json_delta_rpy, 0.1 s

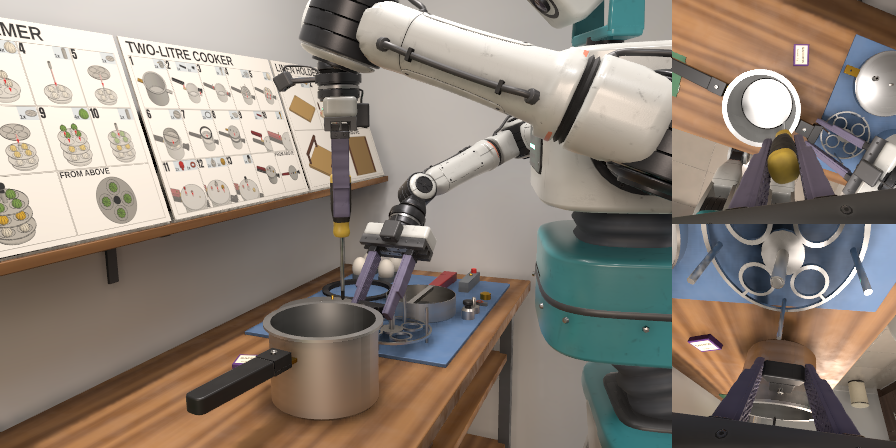R 396 -174 100, 22 67 -71, -95 31 0, 53. L 424 -87 288, 0 0 -100, 28 -96 0, 29. Base. Camera 194 789 412, 26 -95 -16, -97 -26 -3

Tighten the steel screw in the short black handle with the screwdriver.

{"right": {"grip": 0.34}, "left": {"position": {"x": -2.9, "y": -10.8, "z": 0.5}, "rotation": {"roll": 0.1, "pitch": 0.1, "yaw": 11.0}, "grip": 0.00}}
